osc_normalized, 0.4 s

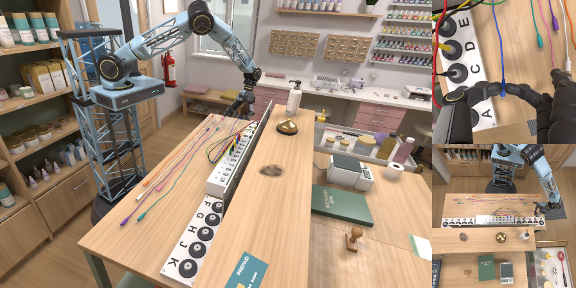R 582 469 68, 1 -34 -94, -100 5 -3, 3, tips 0 -15 158, 30 102 173, 0 11 160, -30 97 175. Camera 1168 -727 682, -46 72 -52, 83 56 4

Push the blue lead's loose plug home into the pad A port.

[0.046, 0.078, 0.140, -0.498, -0.050, 0.340, 1.00, 0.000, 0.000, 0.000, 0.000, -0.046, 0.020, 0.000, 0.000, 0.000, 0.000, -0.009, 0.002]
